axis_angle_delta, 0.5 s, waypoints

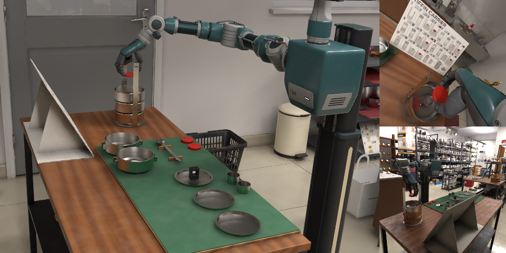R 481 -621 216, 0 0 -100, 99 -13 0, 42, tips 15 19 124, 23 75 125, 6 77 125, -10 42 56, -22 42 51. Base. Camera 1129 1317 737, -41 -85 -34, -91 41 5

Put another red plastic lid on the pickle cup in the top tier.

position: 0.0 0.0 -6.5; rotation: -0.44 -0.90 0.00 0.2; gripper: 2.7; thumb: 0.1 1.6 -0.3; index: -0.1 -0.6 -0.1; middle: 0.0 -1.0 -0.3; ring: 0.0 0.0 0.0; little: 0.0 0.0 0.0
base: 0.0 0.0 0.0
